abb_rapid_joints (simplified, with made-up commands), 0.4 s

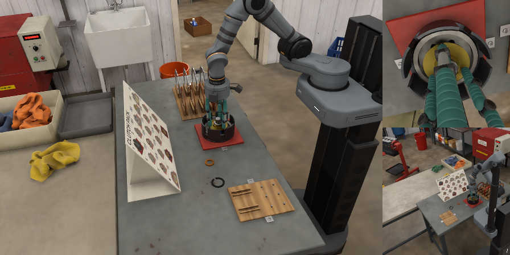R joints 54 -60 36 118 -8 31 -33, 480 -96 951, -1 0 -100, 50 -87 0, 54. Torso joints 852. Base. Camera 771 960 1753, -13 -79 -60, -98 21 -6
MoveAbsJ [54.2,-59.5,36.2,117.7,-7.7,30.7,-32.6], v10, fine, tool0;
g_MoveTo 53.7;
Set_torso [851.6];
Set_base [0.0,0.0,0.0];

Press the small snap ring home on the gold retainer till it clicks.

MoveAbsJ [53.4,-58.7,32.0,117.7,-9.0,35.6,-33.9], v80, fine, tool0;
g_MoveTo 53.5;
Set_base [0.0,-0.2,0.0];
